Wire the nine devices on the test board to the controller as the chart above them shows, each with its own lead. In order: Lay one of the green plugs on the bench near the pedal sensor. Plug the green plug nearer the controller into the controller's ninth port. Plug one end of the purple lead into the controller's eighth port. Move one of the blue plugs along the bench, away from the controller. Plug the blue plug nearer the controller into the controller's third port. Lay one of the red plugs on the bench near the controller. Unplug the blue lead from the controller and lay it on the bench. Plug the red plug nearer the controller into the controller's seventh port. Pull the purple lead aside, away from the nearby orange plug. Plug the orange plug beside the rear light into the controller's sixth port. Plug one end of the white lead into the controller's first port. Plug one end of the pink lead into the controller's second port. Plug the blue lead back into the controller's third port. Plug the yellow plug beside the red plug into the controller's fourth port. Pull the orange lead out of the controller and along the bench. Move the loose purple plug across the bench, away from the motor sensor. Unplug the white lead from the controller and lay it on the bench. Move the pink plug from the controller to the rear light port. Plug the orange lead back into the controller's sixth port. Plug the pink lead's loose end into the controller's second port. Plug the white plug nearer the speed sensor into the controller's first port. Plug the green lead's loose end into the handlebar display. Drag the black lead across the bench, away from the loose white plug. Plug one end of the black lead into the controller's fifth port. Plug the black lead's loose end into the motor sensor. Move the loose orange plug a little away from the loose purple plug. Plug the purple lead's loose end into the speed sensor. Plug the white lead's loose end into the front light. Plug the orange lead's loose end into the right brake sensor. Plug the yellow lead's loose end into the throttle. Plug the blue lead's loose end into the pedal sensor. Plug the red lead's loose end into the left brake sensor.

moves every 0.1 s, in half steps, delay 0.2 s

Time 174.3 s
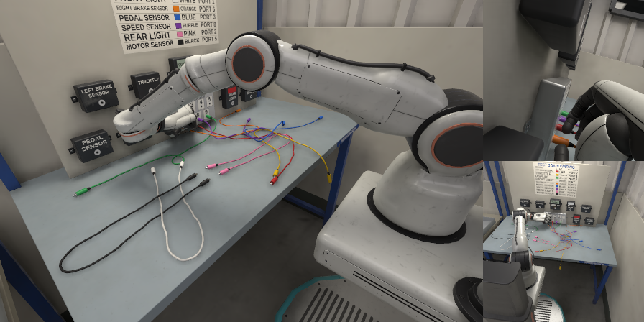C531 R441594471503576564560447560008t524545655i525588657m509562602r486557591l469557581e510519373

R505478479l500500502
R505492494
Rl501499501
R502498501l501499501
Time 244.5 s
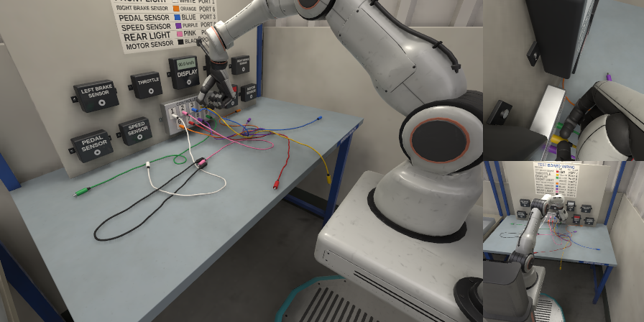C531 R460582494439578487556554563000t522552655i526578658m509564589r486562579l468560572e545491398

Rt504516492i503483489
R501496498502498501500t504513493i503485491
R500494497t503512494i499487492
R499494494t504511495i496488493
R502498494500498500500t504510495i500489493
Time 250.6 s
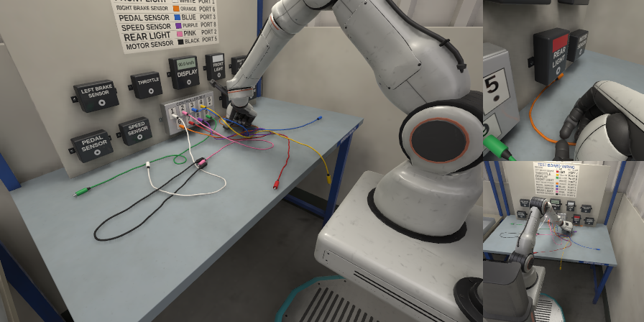C531 R485607504459588524550500587000t525552654i526577657m509562605r486557594l470555585e547486396

Rt500504500i501495499
hold
Rt499504500
Rt500507497i501493496m500500498r500500498l500501499
Rt501514493i503486491m500499495r500500496l501500496
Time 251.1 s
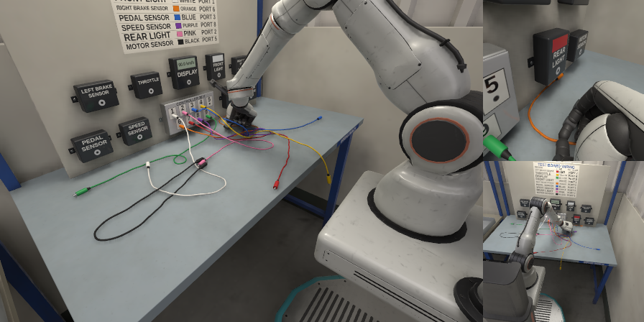C531 R485607504459588524550500587000t525555655i527574657m509562605r486557594l470555585e547486396

Rt502520489i504480487r500500496l501501496
Rm500500495r500500496l501501496
Ri504481487m500500495r500500496l501501496
Rm500500496r500501496
Rm500500496r500501496l500501497
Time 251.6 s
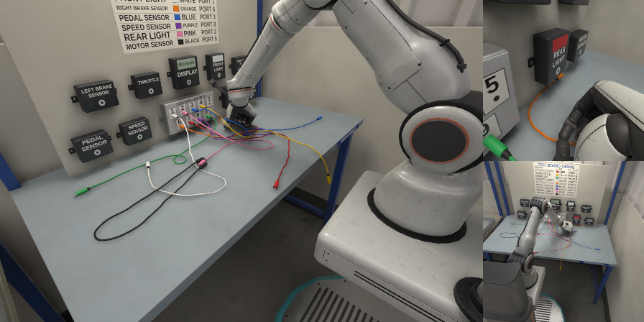C531 R485607504459588524550500587000t525555655i527573657m509561600r486557589l470556580e547486396

Rm500500496r500501496l500501497
R503500500500502500500m500500496r499501496l500501497
R507486498500506500500m500501496r499501497l500501497
R514468495500512500500t502520489r499501497
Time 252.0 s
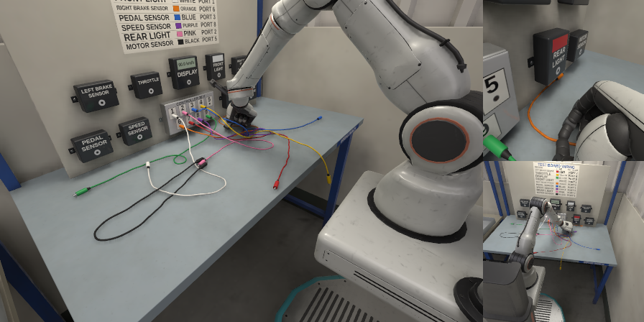C531 R485607504459588524550500587000t525555655i527573657m509562594r486558584l470558576e547486396

R519450494500518500500m500502498r500502498l500501498
R525446493500522500500t502518490i504482488m500502498
R532444497500524500500t502520489i504480487r500502499
R540444503498526499500
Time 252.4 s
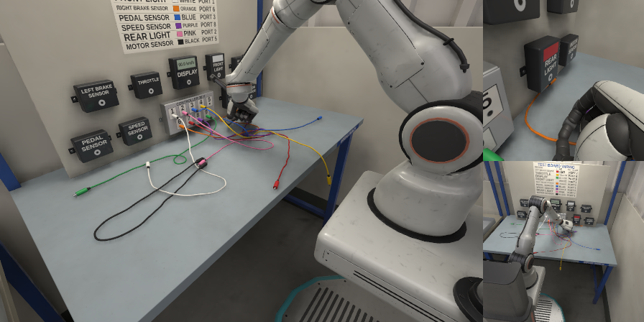C531 R488601504461588527557500582000t525556655i527573657m509563590r486559580l469559573e549483393

R548446509498526499500i504480486
R554448515500528500500
R559454521500530500500t502521488
R559462528500530497500
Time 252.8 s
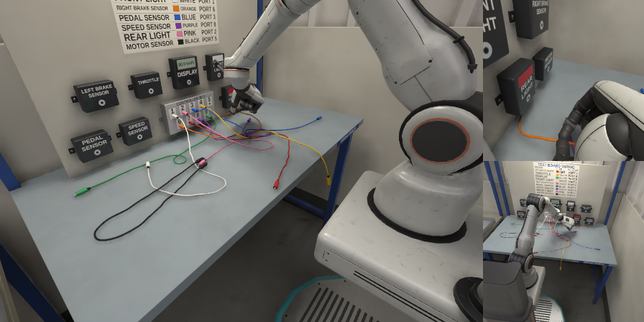C531 R497590505467588534572500570000t525556655i527573658m509564589r486561579l469559572e551478389

R559474534500528497500
R556482539500526500500
R553488539500526500500t502519490i504481487
R547492537501524498500t502517490i503483488
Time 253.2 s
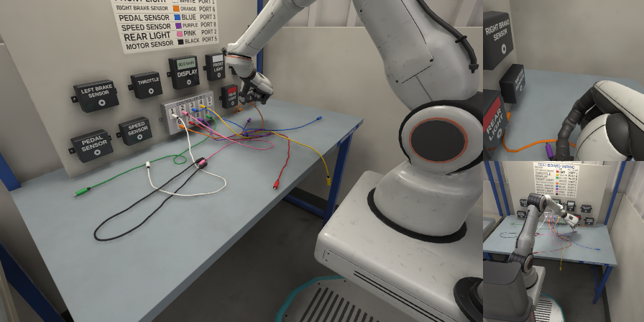C531 R511581512476588540586500551000t525556655i527573658m509564589r486561579l469559572e554479392

R538498533501520498500t502518490
R531498528501516498500t502520489i504481486
R518498516t502518490i504482488
R505498504500502500500t502514493i503486491r499501499
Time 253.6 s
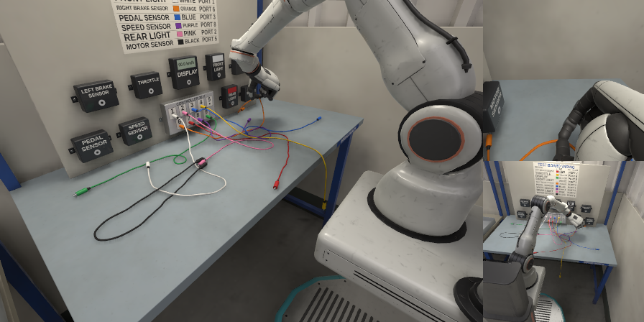C531 R520580520482588543593500537000t525556655i527573658m509564589r486561579l469559572e554483396

Rt501510495i502490493m500500499
hold
hold
Rm500500501
